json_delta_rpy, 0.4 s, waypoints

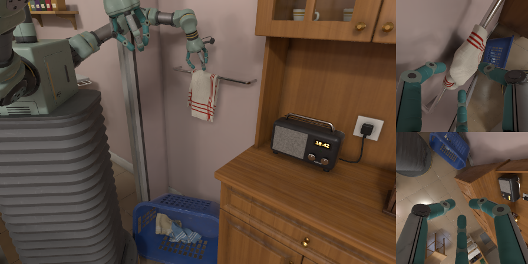R 409 -142 1320, 27 19 -94, 95 -22 23, 30, tips 0 -22 146, 20 11 146, -20 11 147. L 633 427 1157, 28 27 -92, 28 -94 -19, 66, tips 0 41 146, 35 -21 147, -36 -21 146. Camera 531 -909 1400, 6 90 -43, 100 -7 0

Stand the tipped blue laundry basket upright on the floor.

{"right": {"position": {"x": -0.1, "y": -0.3, "z": 0.0}, "thumb": {"thumb_x": 0.0, "thumb_y": -0.7, "thumb_z": 0.1}, "index": {"index_x": 0.3, "index_y": 0.0, "index_z": -0.1}, "middle": {"middle_x": 0.1, "middle_y": -0.1, "middle_z": 0.0}}, "left": {"position": {"x": -74.5, "y": -67.2, "z": 33.6}, "rotation": {"roll": -3.8, "pitch": -6.4, "yaw": 13.7}, "grip": 0.47, "thumb": {"thumb_x": 0.0, "thumb_y": 0.6, "thumb_z": 0.0}, "index": {"index_x": 0.3, "index_y": -0.3, "index_z": 0.0}, "middle": {"middle_x": -0.3, "middle_y": -0.3, "middle_z": 0.0}}}
